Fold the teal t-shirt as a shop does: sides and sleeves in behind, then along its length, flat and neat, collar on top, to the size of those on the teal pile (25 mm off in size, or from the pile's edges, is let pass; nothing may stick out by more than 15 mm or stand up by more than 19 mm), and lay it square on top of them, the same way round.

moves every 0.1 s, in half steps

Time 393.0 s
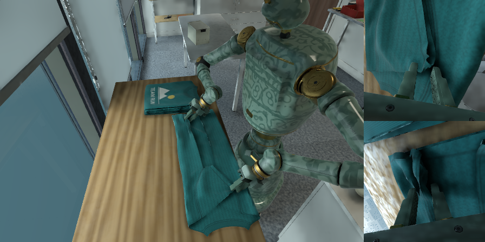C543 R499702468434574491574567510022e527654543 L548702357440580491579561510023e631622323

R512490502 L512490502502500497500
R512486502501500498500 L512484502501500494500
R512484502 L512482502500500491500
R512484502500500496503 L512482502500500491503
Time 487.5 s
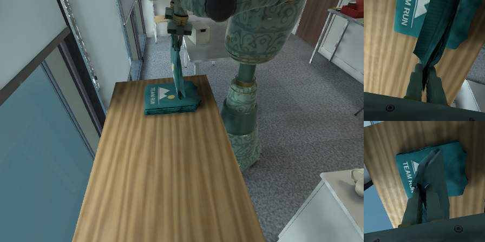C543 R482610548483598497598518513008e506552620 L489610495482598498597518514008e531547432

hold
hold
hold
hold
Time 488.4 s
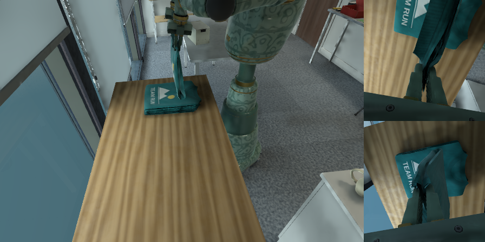C543 R482610548483598497598518513008e506552620 L489610495482598497597518514008e531547432

hold
hold
hold
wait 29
R498500499 L497498501
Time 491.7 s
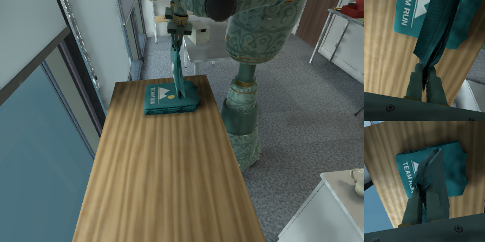C543 R482610548483598497598518513008e506552620 L489610495482598497597518514008e531547432

R494500499 L493498501500502500500
R489498499501502503500 L489500499499502502500
R485498498 L485500498
R480498498500502504500 L480498498500500504500
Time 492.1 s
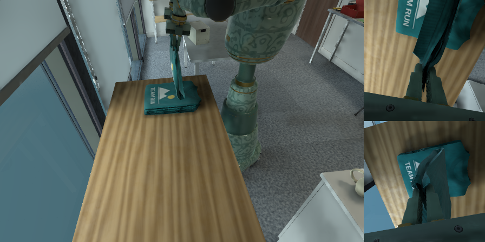C543 R481610548482598498597518513008e506552619 L488610495482598497597518513008e530547432

R476500498 L476498498500502504500
R471500498500500504500 L469500499500502504500
R467500498499500506500 L464500498499502506500
R463500497499500506500 L461500496498500508500
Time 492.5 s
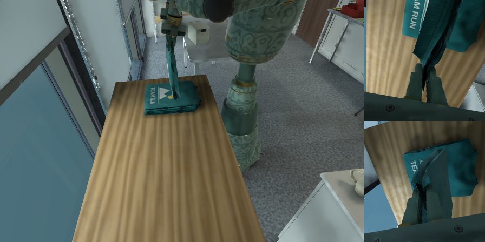C543 R474610547478598497597522513008e505553618 L481610495479598497597521512008e529548434

R458500497499502506500 L459498495498500508500
R455498495500502509500 L455500495500502509500
R453500494499502511500 L450500495500502509500
R453500494499500511500 L450502495500502509500
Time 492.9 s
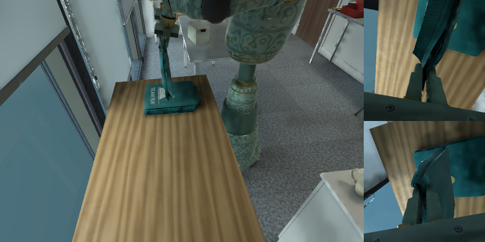C543 R464610547473596497596527512008e505554615 L471610494473596497596527512008e528550437

R452500496499500511500 L450500495499502511500
R452500496499502511500 L450500495499500511500
R453500494497502510500 L451500493499500511500
R451502493497500510500 L453502494499502511500
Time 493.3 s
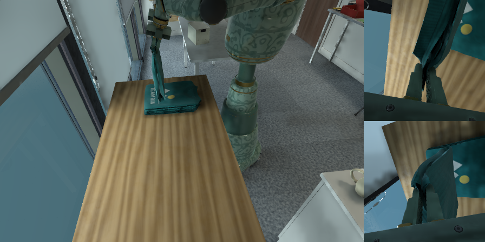C543 R455610546468595497594533511008e504556612 L461611493468595496594532512008e526552441

R451502493499500511500 L451502493499502511500
R453502494499500511500 L450502495499500511500
R453500494499500511500 L451502493499500511500
R451502493499502511500 L453502494499500511500
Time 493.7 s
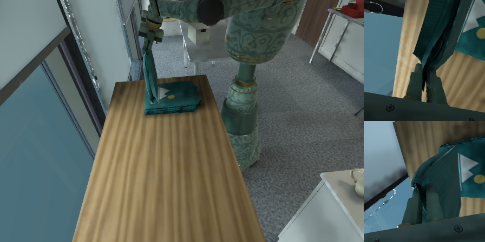C543 R445611545462592495592539511008e504558608 L450611492462592496592538511008e524554445

R451504493499502511500 L453504494498500512500
R455506495499500511500 L455504495498500512500
R457504495499500511500 L457504495499500511500
R462504495499500511500 L461504496500500509500
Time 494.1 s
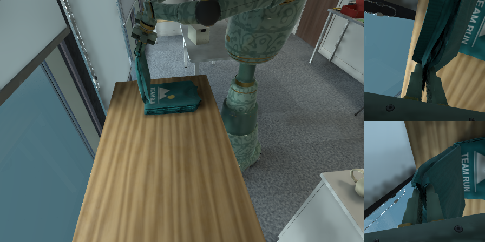C543 R433613543455589495588546510008e503559602 L439613490455589494588546510008e523556450

R464504494499500511500 L463504496500500509500
R470502497498500508500 L471504495500500509500
R474502497499500506500 L474502497498502508500
R479502497499500506500 L479502497499502506500
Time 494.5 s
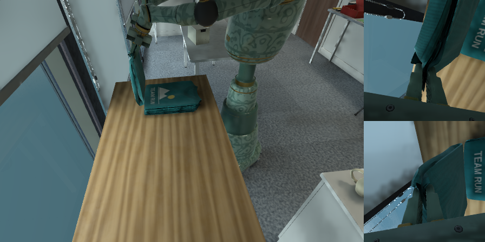C543 R426614543450587494586550510008e503560598 L432614490450586494586550510008e521558455

R483502497499500506500 L483502497500500504500
R488500498 L489500499500500504500
R494500499 L492500498
R498498499
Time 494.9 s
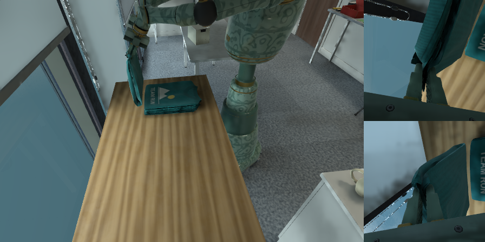C543 R423614542448585494585552510008e503561595 L429614489448585494585552510008e521559457

R500498500501500503500 L500498500499500502500
hold
L502498501
hold
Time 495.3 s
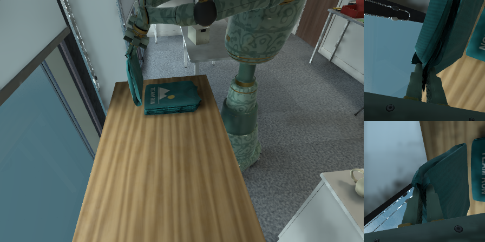C543 R423614542447585494584553510008e503561595 L429614489447585494584553509008e521559457

hold
hold
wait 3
R502502501 L502502501
R503508502 L503506502
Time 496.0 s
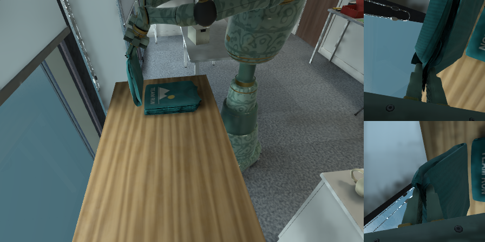C543 R423615542447585494584553510008e503561595 L429615489448585494584553509008e521559457

R506514501 L506512501
R509516500 L509518500
R511520501 L512522500
R515526502 L513524501
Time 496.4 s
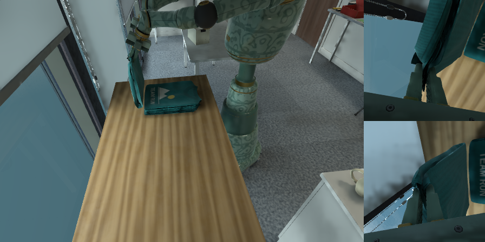C543 R425619542447585494584553510008e504563596 L431619489448585494584553509008e522561457

R520528502 L520528502
R525530505 L526530503
R531528506499500502500 L532528504501500503500
R537528504 L537526504e510508474
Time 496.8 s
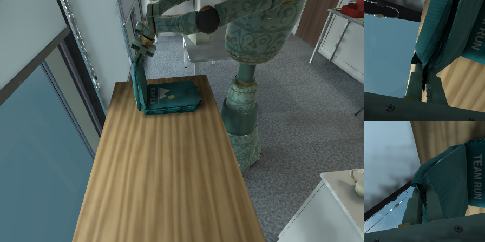C543 R430626543447585494584553510008e505567600 L436626490447584494584554510008e523564453

R538524505498500503500 L538526505501500503500
R540524506 L539524504499500502500
R543526505501500503500 L541526505498500503500
R541526505501500503500e506510522 L541526505
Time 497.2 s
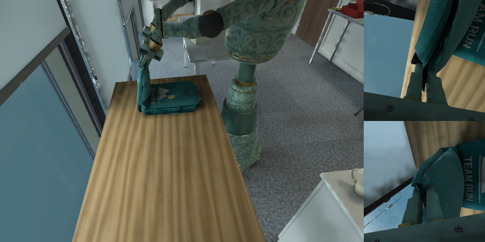C543 R439631544445583494583555510008e507570606 L445631491445583493583555509008e526566448

R539526504498500503500 L540526506501500503500
R536526506 L537526504501500503500
R536530506499500502500 L537530504
R536530506501502503500 L534530505498500503500
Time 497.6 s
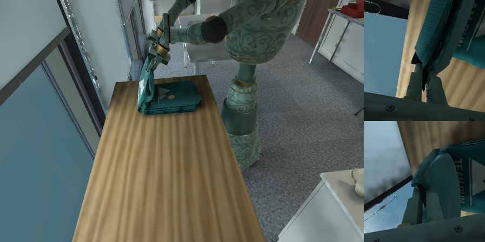C543 R446638545444582493582557510008e509573610 L452638492444583494582556510008e529570444

R535530503 L534530505
R535530503501500503500 L535530503500500504500
R532530504 L535530503
R534532505498500503500 L535530503
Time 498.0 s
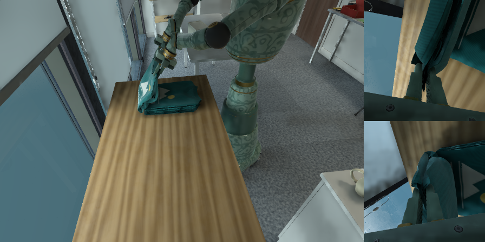C543 R452643546443582494581558510008e511578612 L458643493442581493581558510008e532575442

R535530503 L534532505499500502500
R535532503499500502500 L534532505498500503500e511516497
R532532504501500503500 L535532503500500504500
R532532504500500504500 L533530502
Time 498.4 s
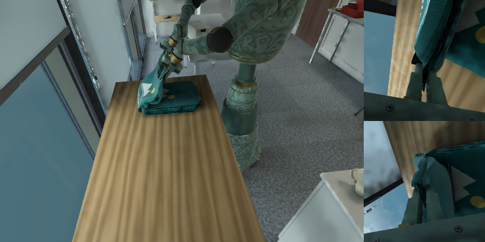C543 R459650547441580493580559509008e514582614 L465650494441580493580560510008e535578441

R534532505 L533532502498500503500
R534530505498500503500 L532530504498500503500
R534532505 L533532507500500504500
R532532504500500504500 L532532504
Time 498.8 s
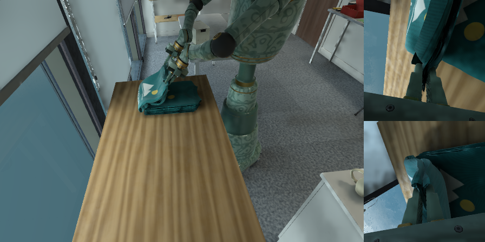C543 R467658548439579493579561509008e518587616 L473658495439579493578562510008e538584441

R533532502 L535532503500502504500
R533532502500500504500e513518501 L533532502
R532530504 L532530504500500504500
R530528503500500504500 L529530505500500504500
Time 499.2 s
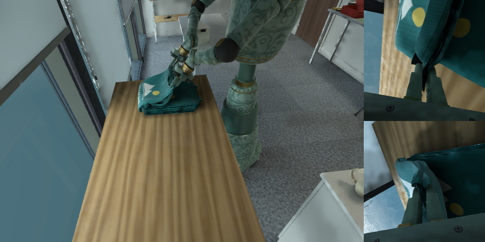C543 R473665548437577493577563509008e521591616 L480665495437577493577563509008e542589441

R528528504 L528526504498500503500
R526524503498502503500 L524522502498500503500
R520518502 L521520503
R515514502499500502500 L517516503501500503500
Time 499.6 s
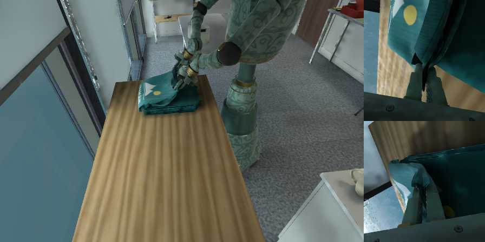C543 R478670549435576493576565508008e524595616 L484670496436576492576565509008e545593442

R512512502 L512512502501500503500
R508508502501500503500 L507506499
R503504502 L504502500
hold
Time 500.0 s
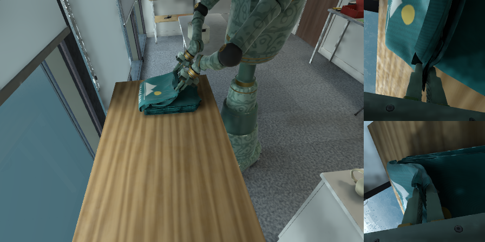C543 R480671549435575493575566509008e526596616 L486671496435576493575566509008e546594442

hold
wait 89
R503500499 L502502501e496498503
R504502500 L504504500499500502500e496498503
R506506501 L506506501
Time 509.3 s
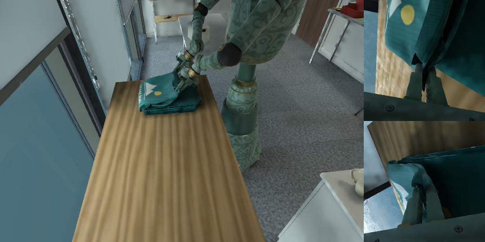C543 R480672549435575493575566509008e526597616 L486672496435575493575566509008e545594442

R508510502499500502500 L509510500499500502500
R513514501 L511514501
R515516502499500502500 L513516501501500503500
R515516502500500504500 L515516502500500504500
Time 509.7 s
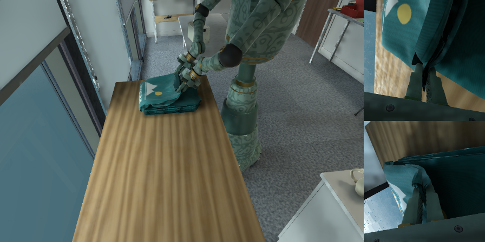C543 R482674549434575492574566509008e527598616 L488674496434575492574566509008e547595443

R515516502 L516516500
R518518501 L517516503498500503500
R517516503499500502500 L517516503
R517516503498500503500 L517516503501500503500
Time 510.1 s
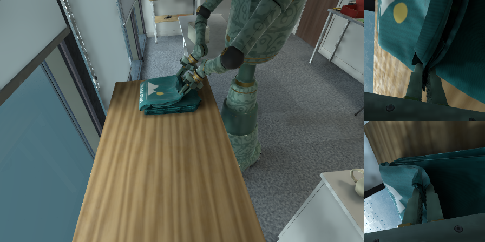C543 R485678550433573492573568509008e530601615 L491678497432573492573568508008e549598444

R517514503 L520516502501500503500
R518514501500500504500e507508495 L520514502500500504500
R520514502 L519514504
R519514504 L519512504
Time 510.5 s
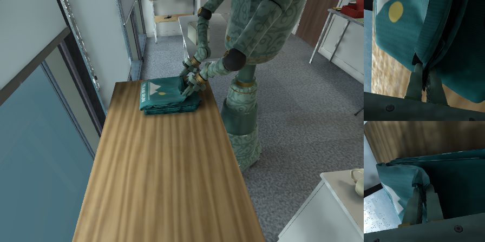C543 R489682550431572492571570509008e532603614 L495682497431572492571570509008e552601445

R519512504499500502500 L520512502499502502500
R521512503 L522512501498500503500
R521512503500502504500 L521512503500500504500
R521510503 L521510503
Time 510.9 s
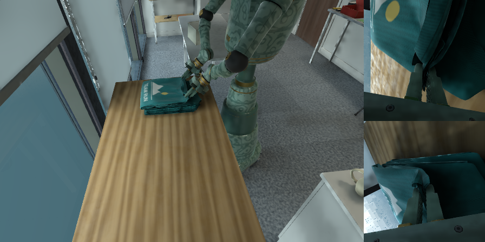C543 R493684550430571492571570508008e535605614 L499684498430571492570571508008e554603446

R520508502 L520510502499500502500
R518508501499500502500 L518508501499500502500
R515506502 L514506503
R511504501 L511504501499500502500
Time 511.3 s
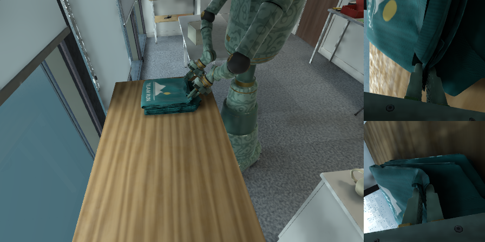C543 R496686551429570492569572508008e537607614 L502686498429570492569571508008e556605446

R508502502 L507502499
hold
R502500501
hold
hold
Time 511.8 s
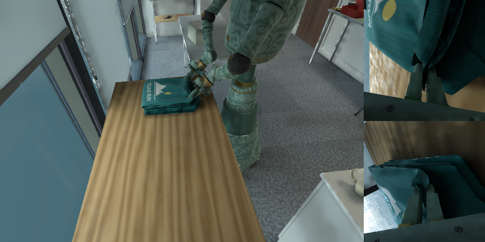C543 R498687551429570492569572508008e538607614 L503687498429570491569572508008e557605446

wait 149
R503500499 L502500501
R504500500 L504500500
R506500501501500503500 L508500502
R510500503 L511500501501500503500e500500500
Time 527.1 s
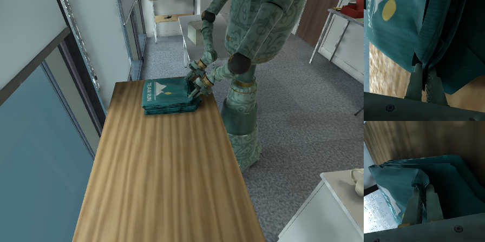C543 R498687551428569492569572508008e538607614 L504687498429570491569572508008e557606446

R513500501 L512500502
R515500502499500502500 L513502501
R515502502 L515502502499500502500
R515502502499500502500 L515502502
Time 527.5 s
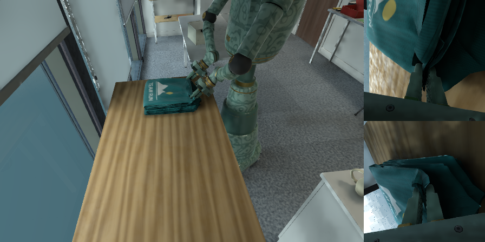C543 R501687551428569492568573508008e540608615 L507687499428569492568573508008e558606446

R515502502 L515502502499500502500
R514502503501500503500 L515502502
R514502503 L515502502499500502500
R515502502499500502500e501502498 L515502502
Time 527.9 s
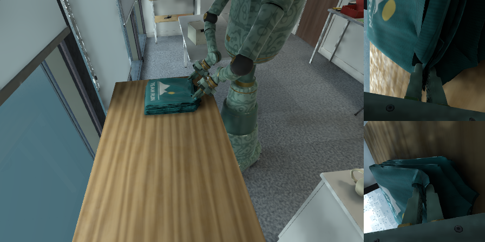C543 R504688552427568492567574508008e542609615 L510688499427568491567574508008e560607446

R513502501e501500498 L513502501499500502500
R509502500 L511502501
R508502502 L508502502
L506502501
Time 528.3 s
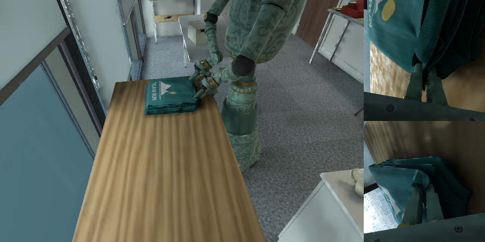C543 R506689552427567491567574508008e542609615 L512688499426567491567574508008e562608447

R502500501
hold
hold
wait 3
R500498500499500502506 L500498500500500500510
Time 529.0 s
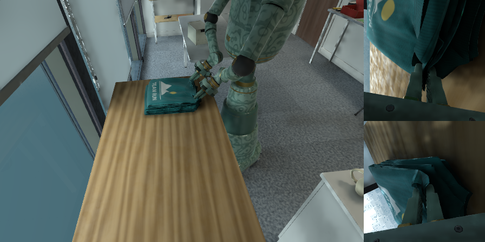C543 R506689552427567491567574508008e542610615 L512689499426567491567574508008e562608447

R498496499499500502511 L498496499
R497494501 L497494498
R496494500502500501506 L496494500500500500506
R496494500 L496494500
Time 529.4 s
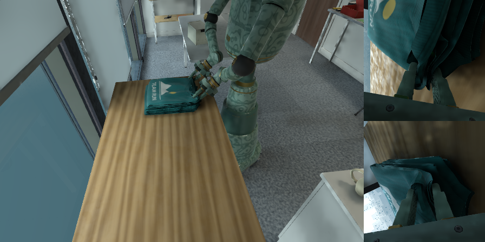C543 R506688552426567491566575508025e542609615 L512688499426567491567574508025e561608446

R496494500 L496494500
hold
hold
R503500499 L502500501
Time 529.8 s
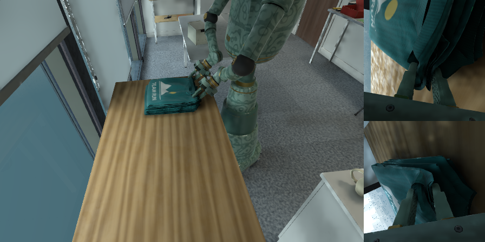C543 R505687552426567491566575508025e542609615 L511687499426567491567574508025e561608446

R504500500 L503500502
R509498500 L508498502
R512498502 L512496502
R515498502 L518498501
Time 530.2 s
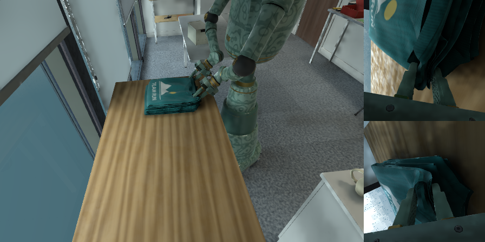C543 R507687552426567491566575508025e543610616 L513687499426567491567574508025e562608446

R517496503 L518498501
R519496504 L518496501
R519498504 L519496504500500500503
R520498502 L520498502
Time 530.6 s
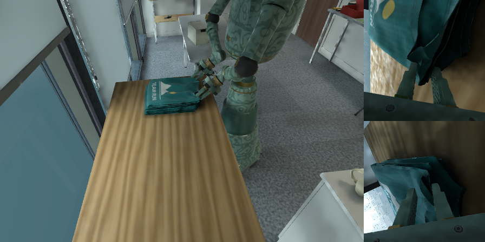C543 R511686553426567491566575508025e545610617 L517686500426567491567574508028e564609445

R520498502 L520498502
R520498502 L518498501
R520496502 L517498503e503502499
R517496503 L517498503
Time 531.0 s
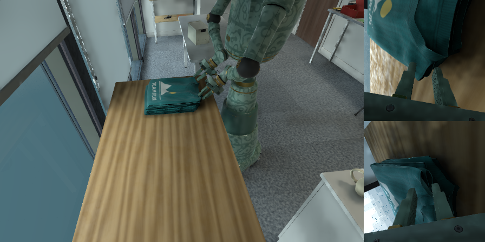C543 R515686553426567491566575508025e547611618 L521686500426567491567574508028e566609444

R512498502 L514496503
R509500500 L511498501
R507500499 L506500501
R504498500 L504500500
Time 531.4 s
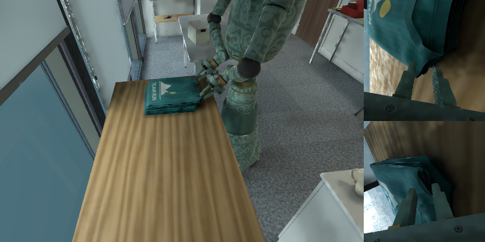C543 R517686553426567491566575508025e548612619 L523686500427567491567574508028e567610444

hold
hold
hold
R500494500499500497503e490494501 L500494500
R502488501500500496507 L500488500501500498505
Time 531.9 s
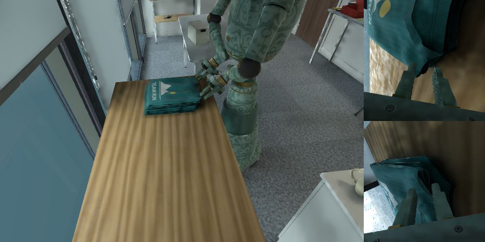C543 R517685553426567491567574508027e548611619 L523685500426567491567574508028e567610444

R502480501501500494500 L500480500501500494500
R501476503501500489507 L500474500501500489510
R499468502501500487500 L500466500502500488500
R496460503502500485508 L498460499502500485508
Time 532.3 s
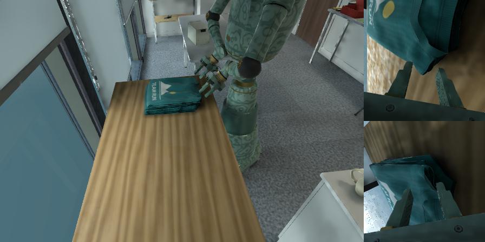C543 R517681554430571492571570509039e545609622 L523681500430571492571570509039e566607440

R493454501503500483500 L495454497501500482500e481476476
R490450501504500481508 L490450497502500480509e477474476
R487448499503500479500 L486448497503500479500e476472477
R484448500503500479509 L483448497503500479508e475472479
